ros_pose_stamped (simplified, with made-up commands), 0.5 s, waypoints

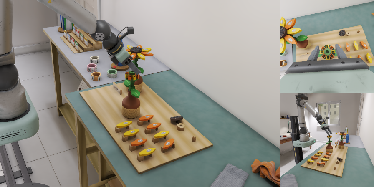R 522 -159 240, 63 -7 -78, -11 -99 -1, 55. Base. Camera -49 -1157 816, 44 73 -52, 87 -49 5
pose: {position: {x: 0.5216, y: -0.1590, z: 0.2396}, orientation: {x: 0.941, y: -0.055, z: 0.335, w: 0.017}}
gripper: {position: 0.0548}
base: {forward: 0.0000, left: 0.0000, turn_left: 0.000}

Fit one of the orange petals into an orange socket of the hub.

pose: {position: {x: 0.5906, y: -0.1802, z: 0.2316}, orientation: {x: 0.977, y: -0.042, z: 0.210, w: 0.010}}
gripper: {position: 0.0404}
